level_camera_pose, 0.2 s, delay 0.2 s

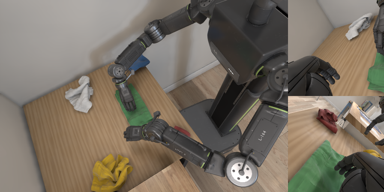R -151 943 486, 3 100 -2, 38 -3 -92, 69, tips 12 -1 105, 18 80 105, 3 80 105, -11 80 102, -23 80 90. L -116 870 290, -7 99 15, 99 8 -10, 39, tips 12 -14 105, 18 -65 106, 3 -65 106, -11 -66 102, -23 -68 92. Base. Camera 1802, -8 87 48, 100 9 0
R462736371503600498538497408069t500500500i500500500m500500500r500500500l500500500 L471718323493599515599508490039t500500500i500500500m500500500r500500500l500500500 B500500500

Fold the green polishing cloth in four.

R464743371502600497546497411069 Lt500499500
